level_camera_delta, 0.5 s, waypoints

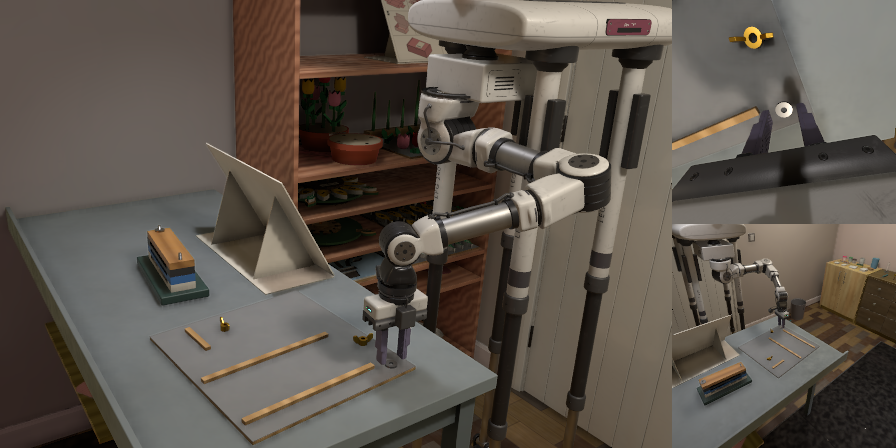R 126 644 1037, 0 100 0, 89 0 46, 35. Base. Camera 677, 1 35 94, 100 -3 0

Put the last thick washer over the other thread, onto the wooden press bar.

R500512500500500500480 B500500500
